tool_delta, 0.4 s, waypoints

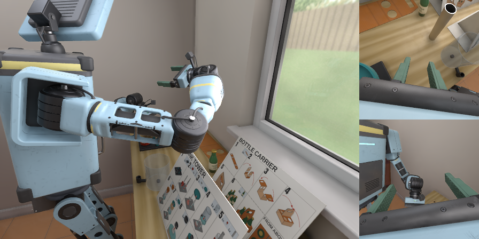R -58 147 842, -84 7 54, 47 -40 78, 110. L -134 459 918, 57 77 -28, -43 -1 -90, 39. Base. Camera 641, -1 40 92, 100 1 0

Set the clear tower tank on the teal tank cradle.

R500500500 L562614578477499530500 B500500500
